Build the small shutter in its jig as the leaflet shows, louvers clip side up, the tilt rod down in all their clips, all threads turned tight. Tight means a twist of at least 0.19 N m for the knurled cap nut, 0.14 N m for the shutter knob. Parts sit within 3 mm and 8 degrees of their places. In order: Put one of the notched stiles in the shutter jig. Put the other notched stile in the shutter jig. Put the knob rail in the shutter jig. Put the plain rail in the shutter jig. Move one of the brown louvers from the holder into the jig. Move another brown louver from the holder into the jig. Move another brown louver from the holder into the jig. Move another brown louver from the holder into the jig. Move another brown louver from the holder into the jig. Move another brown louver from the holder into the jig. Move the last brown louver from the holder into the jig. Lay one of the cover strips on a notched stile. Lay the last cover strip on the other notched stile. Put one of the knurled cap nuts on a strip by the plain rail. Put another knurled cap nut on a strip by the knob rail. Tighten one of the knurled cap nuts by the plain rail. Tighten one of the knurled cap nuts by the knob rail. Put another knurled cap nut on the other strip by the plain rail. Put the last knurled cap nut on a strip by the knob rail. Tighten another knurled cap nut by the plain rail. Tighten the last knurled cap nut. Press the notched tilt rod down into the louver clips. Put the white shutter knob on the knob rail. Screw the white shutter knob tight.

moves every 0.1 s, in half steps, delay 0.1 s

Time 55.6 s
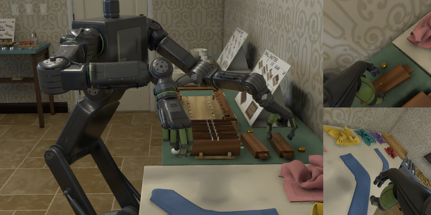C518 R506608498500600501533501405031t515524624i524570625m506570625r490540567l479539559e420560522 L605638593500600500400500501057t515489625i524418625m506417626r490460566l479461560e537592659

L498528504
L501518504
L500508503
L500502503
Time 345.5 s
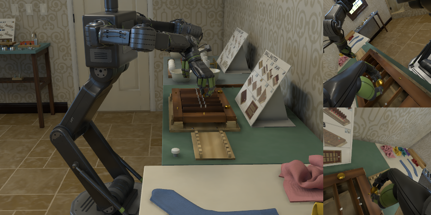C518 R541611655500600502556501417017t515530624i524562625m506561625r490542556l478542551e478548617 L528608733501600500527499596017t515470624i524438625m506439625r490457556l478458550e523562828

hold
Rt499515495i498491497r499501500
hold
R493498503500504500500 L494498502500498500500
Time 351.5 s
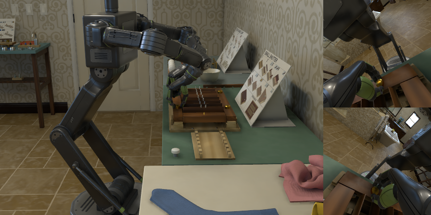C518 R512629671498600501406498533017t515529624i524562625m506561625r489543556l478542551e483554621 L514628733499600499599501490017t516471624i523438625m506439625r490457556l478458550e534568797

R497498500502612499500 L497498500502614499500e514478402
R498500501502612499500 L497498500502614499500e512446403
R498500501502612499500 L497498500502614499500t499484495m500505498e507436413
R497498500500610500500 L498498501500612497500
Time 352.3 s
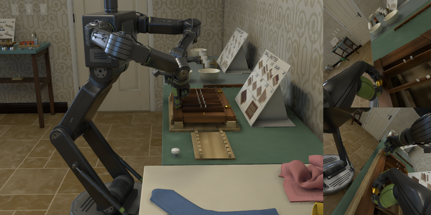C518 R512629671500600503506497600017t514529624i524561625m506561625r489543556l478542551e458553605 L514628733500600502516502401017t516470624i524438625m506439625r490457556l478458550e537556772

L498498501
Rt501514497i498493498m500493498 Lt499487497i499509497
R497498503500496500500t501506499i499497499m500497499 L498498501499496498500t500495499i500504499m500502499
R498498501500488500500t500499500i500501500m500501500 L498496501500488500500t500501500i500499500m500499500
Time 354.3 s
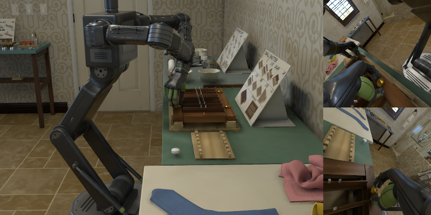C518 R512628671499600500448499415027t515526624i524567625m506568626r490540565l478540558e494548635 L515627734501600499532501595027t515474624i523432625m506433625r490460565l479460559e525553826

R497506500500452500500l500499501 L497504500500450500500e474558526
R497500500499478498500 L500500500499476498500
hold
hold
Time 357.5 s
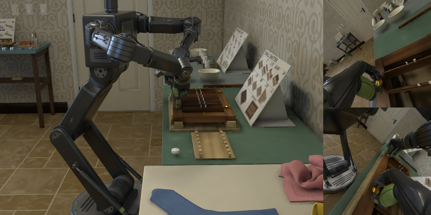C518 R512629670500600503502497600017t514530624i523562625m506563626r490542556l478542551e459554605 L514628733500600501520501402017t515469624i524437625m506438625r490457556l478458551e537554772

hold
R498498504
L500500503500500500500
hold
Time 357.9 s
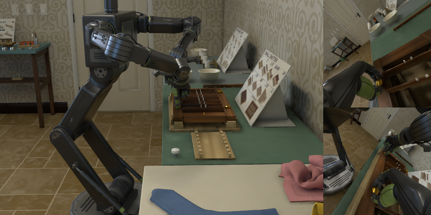C518 R512629671500600503507497600017t515530624i523562625m506562625r490542556l478542551e457554605 L514629733500600501516501401017t515469624i524437625m506438625r490457556l478458551e537554771

hold
R500498503500492500500t501509498i499497499m500496498 L500498503500494500500t500492498i499504499m500504499
R500496503500482500500t500501500i500500501m500499500 L500496503500484500500t501500500i500500501m500501500
R498492501499456498500t500498500i500502500m500502500e537500517 L498492501500456500500t500502500i500498500m500498500
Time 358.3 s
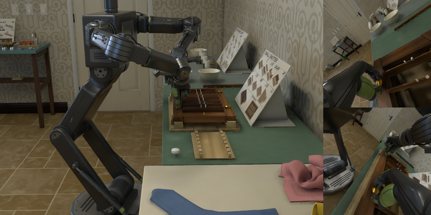C518 R513629671500600503500497600018t515529624i523563625m506563626r490542556l478542551e459554605 L514628733500600502521501402018t515470624i524437626m506438625r490457556l478458551e537554772

R497488503499426498500t500496500i500503500m500504500e558496528 L498488501499426498500t501503500i500496500m500496500
R500488503499404498500 L500488503499404498500i500497499m500497499e505502557
R500490503497392500500 L500492503498392501500e503506567
R498492504498386501500t500500499i500501500m500502500r500500503l500498504 L498494501498386501500t500501500m500498500r500502504l501502503e499506585
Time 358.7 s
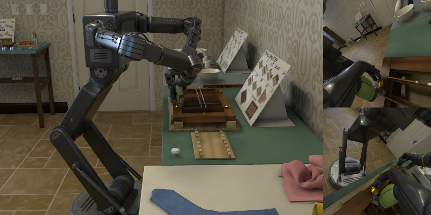C518 R512627671500600502437498578025t515526624i523566625m506566626r490542556l478542551e474554613 L515626733500600501578501438025t515473624i524433625m506434625r490457556l478458551e537555783

R498498501498384501500t500501500r500499504l500499503 L497498503500386500500r500501503l500501503
R498498501497384500500i500501500r500498507l501498506 L498498501499386498500r500502507l500502505
R498496501497384500500r500500504l501499504 L498498501497384500500i499499500r500501504l500501503e477504606
R498498501497384500500r500500504l500500503 L498498501497384500500r500500504
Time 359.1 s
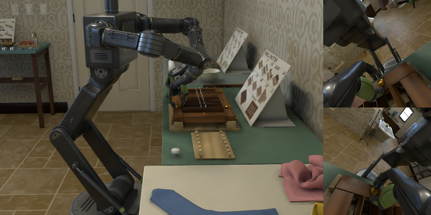C518 R512627671499600502401498512026t515526624i523567625m506568626r490541562l478539556e485554623 L515626733500600500600500509026t515474624i524433625m506433625r490459561l478460556e536557799

R500498500499388498500l500500502 L498498501499388498500r500500502l500500502e465490597
R497502500497400500500t500499500r500500502e526476536 L498502501498400501500r500500502e467484583
R497500500497412500500e523464535 L498500501497412500500r500500502e473470555
R499502498499420498500r500499501l501500501 L497502500499420498500r500500502l501500501
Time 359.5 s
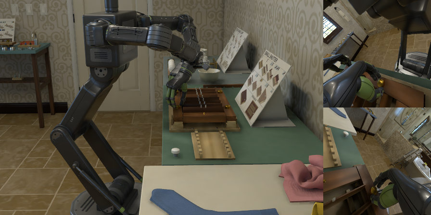C518 R512628671498600500428499431026t515526624i523567625m506568626r490541565l478539559e494547634 L515627734500600499556501583027t515474624i523432625m506433625r490459565l478460558e528553822

R499504498499430498500 L497502500499430498500r500501501l501500501
R497508497500436500500r500499501e503496507 L494506499500436500500e481518531
R499506498500438500500e502484506 L495506497500438500500l500501501e475560536
R497504500500454500500 L499504498500452500500
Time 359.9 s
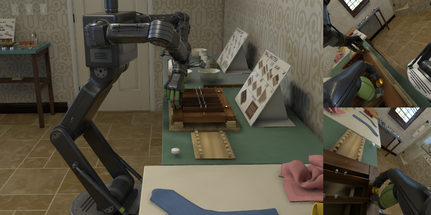C518 R512629671499600500471500404027t515526624i523567625m506568626r490540566l479539560e495544636 L514628733500600499509501600027t515474624i523432625m506433625r490460566l479461559e523556829

R498500501500478500500 L500500500499476498500
hold
hold
L499498498500500500500
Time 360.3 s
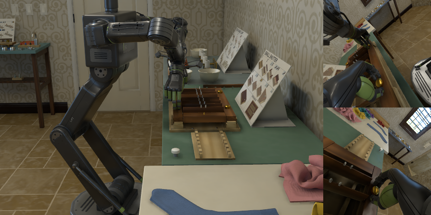C518 R512630671499600500481500402027t515526624i523567625m506568626r490540566l479539560e495543636 L515629734501600499498501600027t515474624i523432625m506433625r490460566l478461560e522559830

Rt500505500i500495500m500494500 Lt500495500i500504500m500504500
hold
Rt500505500i500495500m500494500 Lt500498500i500504500m500505500
Rt500501500i500499500m500498499 Lt500501500i500504500m500504500
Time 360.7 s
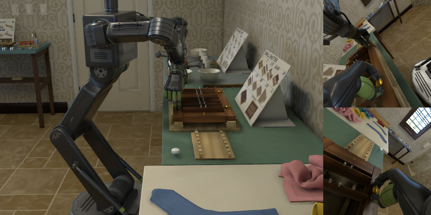C518 R512630671499600500481500402020t515529625i524564626m507564626r490540566l479539560e495543636 L515629734501600498498502600021t515472625i523435625m506437625r490460566l478461560e522559830

Rt501507498i500496499m500496498r500500499l500500499 Li500499500m500504500
Rt501513496i499494498m499493497r500500497l500500497 Lm500505500
R497498500t502518494i499492497m499491496l501500497 Lt500492498i500503499m500501499
Rr500500497 Lt501487497i499506499m500503498r500500497l501499498
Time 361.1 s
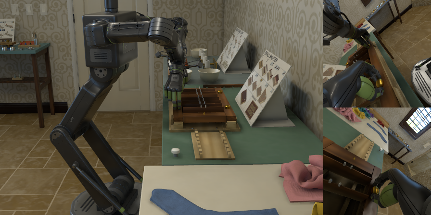C518 R512630671499600500481500402017t515530624i524562625m506563625r490540563l479539557e495543636 L515629733501600498498502600020t515472624i524436625m506440626r490460566l478461560e522559830

R497498500499514498500i499492498m500491497r500500497l501501498 L497498500500514500500t501491498i500504499m500502498
R497496497499540498500l501500498 L496498498500540500500t501491498i499504499m500503498r500500497l501499497
R497496497502558499500m500491496r500500497l500500498 L496498498500558500500t501490497i499506498m500504498r500500497
R497498497502564499500l500500498 L497498500500562500500t501489497m500505498r500500497l500500498
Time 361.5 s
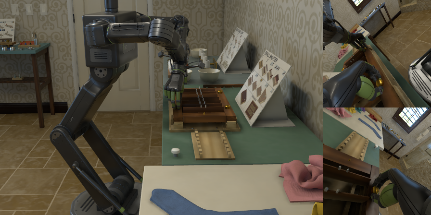C518 R512630671499600499462499408017t515531624i524562626m506563626r490540561l479540555e495545637 L515629734500600499518501598018t515470624i523436625m506439625r490460563l479460557e523556829

R497498497500568500500i498492497r500501497l500500498 L497498500502566499500r500500497l500500498e522492464
R497496497500572500500 L496496498500574500500r500500497l500500498
R499496498500576500500m500492497r500501498l500501498 L496496498500578500500i499507498l500499498e525512452
R497496500502588499500 L494498499500590500500r500499498l500499498
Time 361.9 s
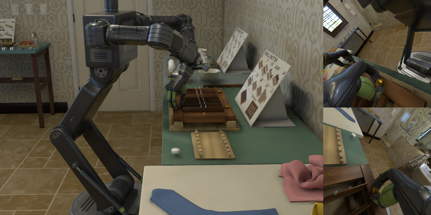C518 R512630671498600500416498446017t515530624i524561625m506562625r490541558l479540552e493549634 L515629733500600499570501571017t515470624i523436625m506439625r490460559l479460554e529555818

R497496500502604499500e474512464 L494498499500604500500e534510414
R497498497503610500500r500501499l500501499 L494498499501610502500r499499498l500499498
R499496498502612499500 L496496501502612499500e525502398
R497496500502614499500 L496496501500614500500
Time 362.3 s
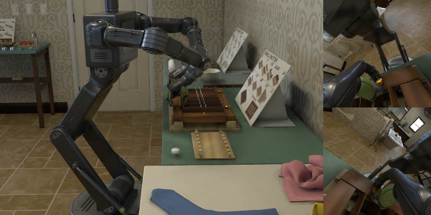C518 R512630671498600501401498513017t514530624i524561625m507563625r490541556l478541551e489552627 L514629733499600500600501508017t515470624i523436625m506440625r490459557l478459552e535557804

R497498500502614499500m499491496r499502499 L498498501502614499500t500488496i500507498r500498499e511494396
R497498500502612499500 L498498501502612499500t500488497
R497496500502614499500 L500496503502612499500t500490497e499488416
R498496501502612499500 L498496504500610500500
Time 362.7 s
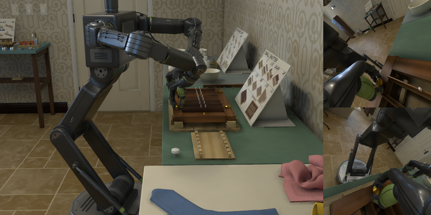C518 R512630671499600502455498589017t514530624i524562625m506563625r490543556l478541551e470553611 L514629733499600501563501422017t515470624i524436625m506440625r490457556l478458551e537556779

R500496500502606499500e421482459 L500498503500606500500e495480443
R500496503502570499500 L500498503502570499500
R500496503502528499500
hold
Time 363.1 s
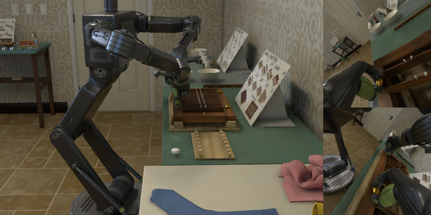C518 R512629670500600503506497600017t515531624i524562625m506563625r490543556l478541551e459551605 L514629733500600502515502401017t515470624i524437625m506440625r490457556l478458551e536553770

hold
Lt501488497
Lt501487496i498507498m500505498
R498496504 Lt502485496i498508498m500506498
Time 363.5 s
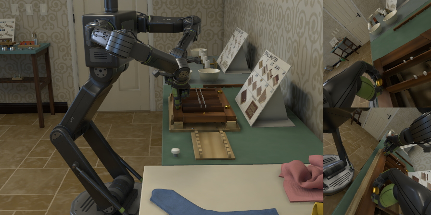C518 R512629670500600503507497600017t515530624i524562625m506563625r490543556l478541551e459551605 L514629733500600502516502401017t515470624i523436625m506440625r490457556l478458551e536553770

R499496506 Lt502487496i499507498m500505498
Lt501490497i499506498m500504498
Lt501488497i499507498m500505498
Lt501490497m500504498
hold
R499494506500496500500t501510498i499496499m500495499 L500496503500498500500t501494499i500504499m500502499
R499494506500492500500t500501500i500499500m500499500 L500496503500492500500t500499500i500501500m500501500
R500492503499474498500t500498500i500502500m500502500 L500494503497474500500t500502500i500498500m500498500
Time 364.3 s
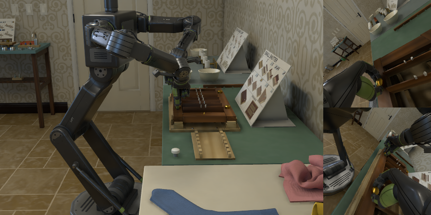C518 R513629671500600503504497600018t515529624i523562625m506562626r490543556l478541551e459551605 L514629733500600502518502402018t515470624i524436625m506439625r490457556l478458551e536553771

R498488501499442498500t500497500i500504500m500504500 L498488501497444500500t500503500i500497500m500497500
R497486503498416501500 L498486501500416500500e505504545
R500490503498398501500m500502500 L500492503500398500500t500501500e504506556
R500494503497388500500i500502500m500502500r500498504l500499503 L500496503500388500500m500497500r500502504l500501501e502510576
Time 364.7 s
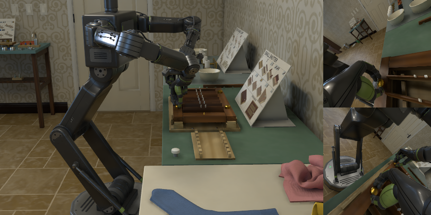C518 R513627671499600503448497585025t515526624i523566625m506566626r490543556l478541551e472552612 L514627733500600501570501428024t515473624i524433625m506436625r490457556l478458551e537554780

R497496503497386500500 L498496501498386501500t500501500m500497500r500501504l501502505
R497496503498384501500r500498507l501498506 L497498503498386501500r500502507l500501504e491508597
R498498501498384501500r500500504 L497498503498386501500l500501503
R497498500497384500500r500500504l500500503 L497498503499386498500r500500503l500500502e476500601
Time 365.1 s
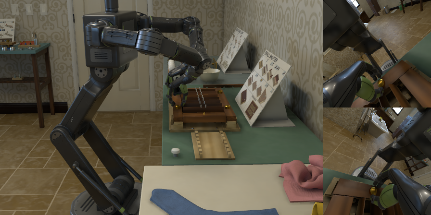C518 R512627671498600502401498515026t515526624i524567625m506568626r490541562l478539557e487552625 L515626733499600500600501508026t514474624i524433625m506433625r490460563l478460555e535556801

R497498500497386500500l500500502e543478553 L497498503499386498500r500500502
R499500498497392500500r500500502 L498498501497392500500r500500502l501500502
R499500498497406500500r500500502 L498500501497408500500i500499500r500500502e470482568
R499500498499416498500l501500501 L497502500499418498500l500500502
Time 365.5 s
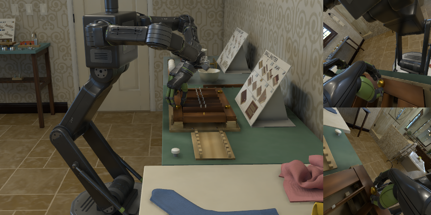C518 R512627671499600501416499446026t515526624i524567625m506568626r490541565l478539558e493548632 L515626733500600499570501572026t514474624i524433625m506433625r490460565l479460558e530555817

R497504497499426498500r500499501 L497504500500426500500r500500501e484464531
R496506498500434500500 L496504498500434500500e487482526
R497506500498440501500e503498503 L496504498500440500500l501501501e483524529
R498506501499444498500e502492506 L494506499498442501500e473562537
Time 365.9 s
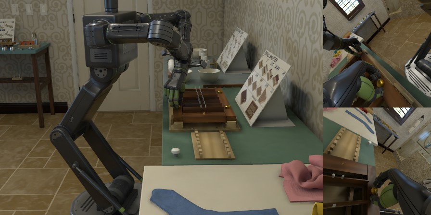C518 R512628671499600500457500410026t515526624i524567625m506568626r490540566l479539559e494545636 L515628733500600499523501597027t514474624i524432625m506433625r490460566l478460559e526549825

R498504501499460498500 L497504500499456498500
R497500500500482500500 L500500500499478498500
hold
R497500497500500500500
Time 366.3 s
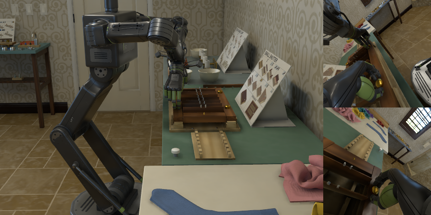C518 R512629671499600500480500402026t515526624i524567625m506568626r490540566l479539559e495544636 L515628733500600498498502600027t514474624i524432625m506433625r490460566l479461560e522558830

R499500498t500502500i500499500m500498499 Lt501500500i500501500
Rt500505500i500495500m500494499 Lt501496500i500505500m500504500
Rt500505500
Rt500505500i500495500m500495500 Lt500499500i500505500m500504500
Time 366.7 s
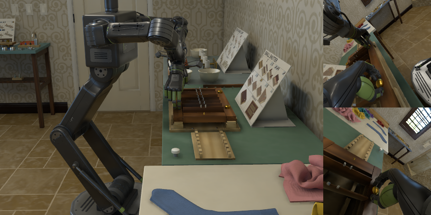C518 R512629671499600499480499402020t515529625i524564626m506564625r490540566l479539559e495544636 L515628733501600498498502600022t515472624i524436625m506436625r490460566l479461560e522558830

Rt500503499i500499499m500499499 Lt500502500i500505500m500504500
Rt501510497i499496498m500496498r500500498l500500499 Li499500500m500504500
Rt501516495i499493498m500493497r500500497l500500497 Lm500505500
Rt501517495i499492498m500492497l501500497 Lt501495499i499504499m500501499
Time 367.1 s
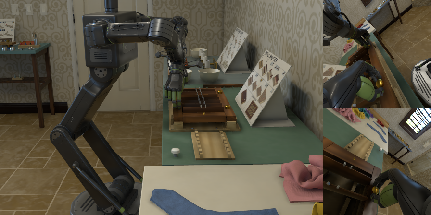C518 R512630671499600500480500402018t515530624i524563625m506564625r490540564l479539558e495544636 L515628733501600498498502600022t515474624i524437626m506439626r490460566l479461560e522558830

Rr500500497 Lt501489498i499507498m500503498r500500497l500500498
Rt501511497i499495499m499494498r500500497l501501498
Rl500500498 Lt501489498i499507498m500505498r500500497l501500497
R499498498500516500500r500500497l500500498 L496500501500516500500t501489497r500500497l501499497
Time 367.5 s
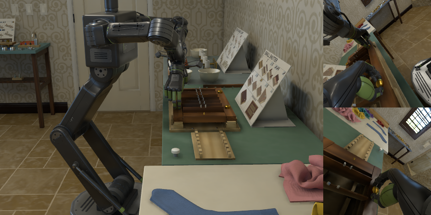C518 R512630671499600500480499402018t515530624i524563625m506564625r490540561l479540555e495544636 L515628733501600498498502600018t515472624i524438625m506439625r490460564l479461558e522558830

R497498497500542500500l500500498 L496500501502542499500r500500497
R497500497500556500500r500501497l500501498 L498500501502556499500t501489497i499508498r500500497l500500498
R497500497502560499500 L498500501501562502500t501487496i499510497m500507497r500500497l500500498e524472466
R496500498502566499500t501514496i499495498r500501498l500501498 L497500500501568502500t501486496i498511497m500508497l500500498
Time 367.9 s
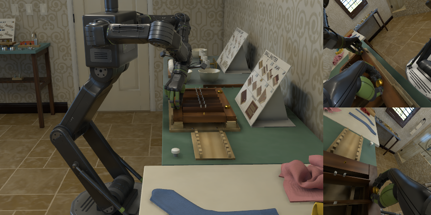C518 R513630671499600500445499416018t515530624i524562625m506563625r490541558l478540552e495547635 L515629733500600499535501594017t515470624i524438626m506439625r490460560l479461554e526552825

R496500498500574500500t502516495i499494498m500493497r500501499 L497500500500574500500r500499497l500499498
R497500500500580500500t502517495m500492497r500501499l500501499 L496500501500580500500l500499498e524520450
R497500500501592502500r500501499 L496500501500594500500
R497500500503606500500r500501499 L496500501500606500500r499499499l500499499e534510411
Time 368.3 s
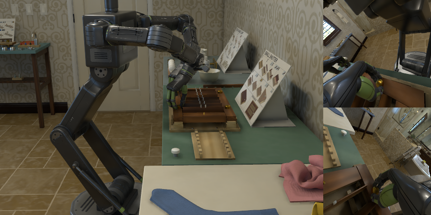C518 R512630671499600500411499455017t515530624i524562625m506563625r490542557l478541551e493550633 L515629733500600499577501564017t516471624i524438626m507439625r490459557l479460552e530554818

R497500500502612499500r500502499e464514455 L497500500502612499500t501487497i499509497m499506498
R497500500502612499500 L497500500502614499500t501485495i499510496m499506497r500499499l500499499
R497500500502612499500 L498500501502614499500r500498499
R498500501502612499500 L498500501502614499500i498509497e510498397
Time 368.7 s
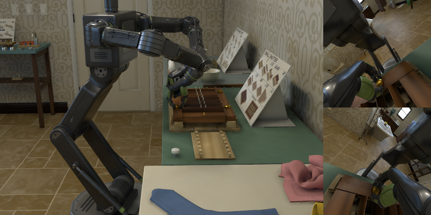C518 R512630671498600501407498537017t515530624i524562625m506563625r490543556l478542551e486553624 L514629733499600500599501485017t516471624i524439625m506440624r490458556l478458551e536556798

R498500501502612499500 L498500501502612499500
R498500501502612499500 L498498501502614499500e499486416
R498500501502612499500e415486448 L498498501499614498500
R498498501502604499500 L500498500499606498500
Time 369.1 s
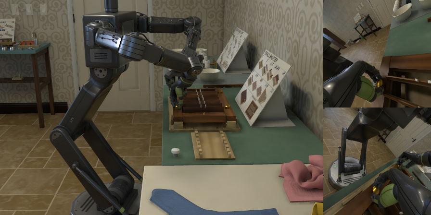C518 R512629670499600502477498597017t515531624i524562625m506564625r490543556l478542551e465553608 L514629734499600501543501410017t517471624i524438626m506441624r490457556l478458551e537553775

R501498502502564499500 L500498500502566499500t498485496m500505498
R501498504502522499500
L501500502499504498500
R501498504499500498500
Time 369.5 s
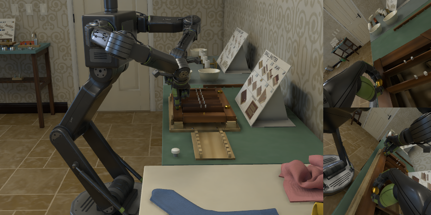C518 R512629670499600503507497600017t515531624i524562625m506563625r490543556l478542551e459552605 L514629734500600502515502401017t515471624i524438626m506440625r490457556l478458551e536552770

Lt499491498i499508498m501503499
R500498503
Rt501512496i499494498m500494497 Lt500493498i499506498m500503499
R500498503500492500500t500504499i500498499m500498499 L498498501500494500500t500497499i499502499m499501499
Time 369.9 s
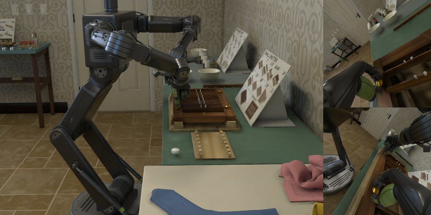C518 R512629670500600503507497600017t515531624i524562625m506563625r490543556l478542551e458551605 L514629734500600502515502401018t515471624i524439626m507439625r490457556l478458551e536552770

R500496503500482500500t500499500i500501500m500501500 L498496501500482500500t500501500i500499500m499499500
R500492503499454498500t500497500i500504500m500503500 L498492501499456498500t500503500i500497500m500497500
R500486503499424498500t500497500m500503500 L498488501499426498500t500503500i500497500m500497500e505502542
R500488503497404500500 L500488503498404501500e505502555
